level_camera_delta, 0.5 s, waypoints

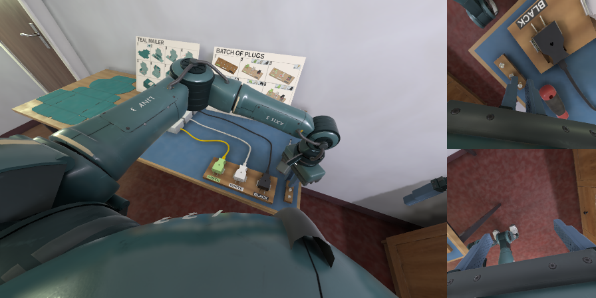R 500 348 113, 0 100 0, 86 1 -52, 110. L 218 434 245, 1 100 -1, -28 1 96, 14. Base. Head 23 49. Camera 480, 0 75 66, 100 0 0

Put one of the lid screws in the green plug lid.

R500500500 L513508505500500500500 E500500
